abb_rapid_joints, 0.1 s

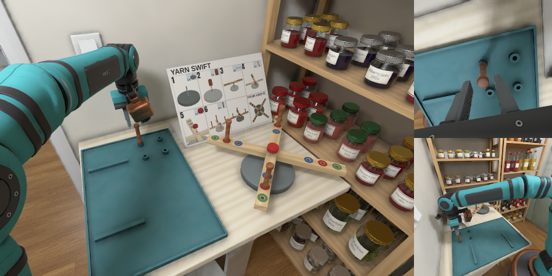R joints -79 12 90 0 79 154, 201 701 123, 0 0 -100, 97 26 0, 34. Base. Camera 329 -13 596, 14 77 -63, 98 -17 1
MoveAbsJ [-78.7,11.8,89.6,0.0,78.5,153.8], vmax, fine, tool0;
g_MoveTo 34.2;
Set_base [0.0,0.0,0.0];

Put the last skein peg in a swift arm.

MoveAbsJ [-78.8,12.0,91.2,-0.1,76.5,153.9], vmax, fine, tool0;
g_MoveTo 31.8;
